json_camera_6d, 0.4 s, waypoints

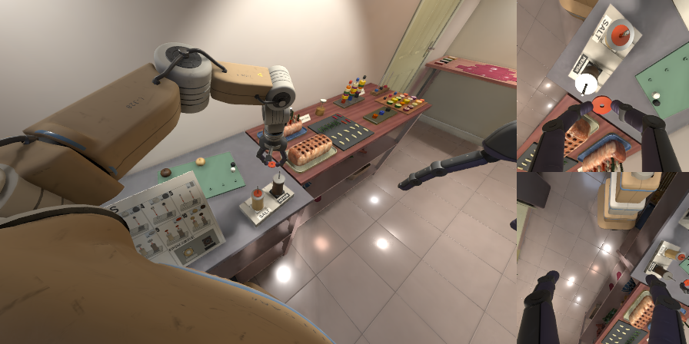R 324 48 276, 0 67 74, -87 -37 34, 126, tips 0 -74 146, 0 74 147. L 51 -34 661, 2 55 84, -98 -14 12, 25, tips 0 20 146, 0 -22 146. Base. Head 30 48. Camera 677, 0 -67 -75
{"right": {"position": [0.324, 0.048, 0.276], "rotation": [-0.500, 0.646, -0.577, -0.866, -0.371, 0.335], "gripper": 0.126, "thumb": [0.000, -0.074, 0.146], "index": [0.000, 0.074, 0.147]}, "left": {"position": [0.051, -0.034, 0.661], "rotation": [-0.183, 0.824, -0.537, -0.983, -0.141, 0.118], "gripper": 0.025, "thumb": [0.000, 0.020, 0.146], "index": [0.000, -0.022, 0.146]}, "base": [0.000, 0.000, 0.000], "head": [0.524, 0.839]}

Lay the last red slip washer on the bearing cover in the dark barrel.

{"right": {"position": [0.325, 0.048, 0.276], "rotation": [-0.500, 0.647, -0.576, -0.866, -0.372, 0.334], "gripper": 0.126, "thumb": [0.000, -0.074, 0.146], "index": [0.000, 0.074, 0.147]}, "left": {"position": [0.087, -0.016, 0.660], "rotation": [-0.163, 0.825, -0.541, -0.987, -0.127, 0.103], "gripper": 0.010, "thumb": [0.000, 0.010, 0.143], "index": [0.000, -0.009, 0.142]}, "base": [0.000, 0.000, 0.000], "head": [0.523, 0.839]}
